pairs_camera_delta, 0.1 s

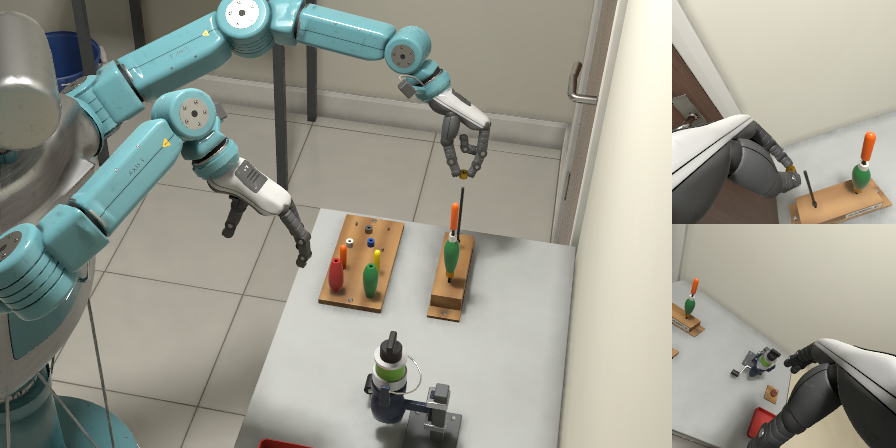R -98 25 1559, -1 75 66, 91 27 -30, 96, tips 15 -12 123, 21 106 124, 4 106 125. L 217 -93 1895, -3 96 28, -100 -4 4, 2, tips 16 -34 125, 16 -59 126, 6 -44 67. Camera 1374, 1 -75 -66

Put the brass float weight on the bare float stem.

R: position x=+0 y=+0 z=+0 | L: position x=-1 y=+1 z=-1 rotation rx=+0.0 ry=+0.1 rz=+0.0 grip=-2 thumb thumb_x=+0 thumb_y=-5 thumb_z=-1 index index_x=+0 index_y=+5 index_z=-1 middle middle_x=+0 middle_y=+0 middle_z=+0
